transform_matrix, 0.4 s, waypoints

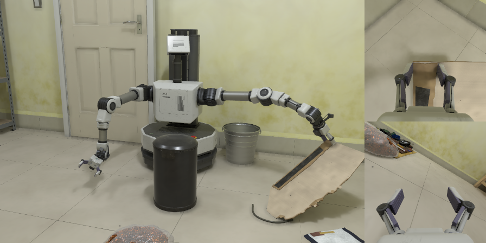R 716 -330 174, 99 11 -8, 14 -85 50, 96. L 236 989 335, -39 51 -77, 80 60 0, 56. Camera 2243 675 930, -93 -27 -25, -28 96 1
right matrix: 0.014 0.139 0.990 0.716 0.509 -0.853 0.113 -0.330 0.860 0.503 -0.083 0.174; gripper: 0.096
left matrix: -0.466 0.796 -0.386 0.236 0.610 0.605 0.512 0.989 0.641 0.003 -0.768 0.335; gripper: 0.056

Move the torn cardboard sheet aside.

right matrix: 0.013 0.145 0.989 0.716 0.512 -0.851 0.118 -0.329 0.859 0.505 -0.086 0.174
left matrix: -0.467 0.796 -0.386 0.233 0.609 0.606 0.512 0.982 0.641 0.004 -0.768 0.365; gripper: 0.048
